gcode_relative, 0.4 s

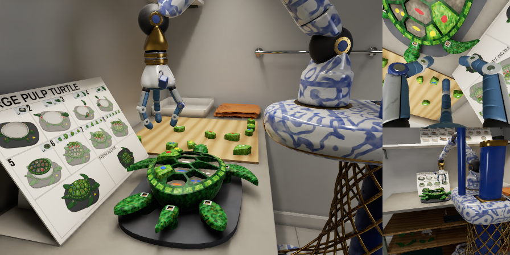R 507 213 962, -2 -1 -100, 100 -2 -2, 53, tips 0 -35 147, 30 17 147, -30 17 147. Base. Camera 272 847 1149, 22 -93 -29, -97 -23 -1

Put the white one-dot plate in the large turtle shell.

G91 G1 X63.5 Y-84.5 Z5.4 A0.4 B0.8 C19.6 S54.1
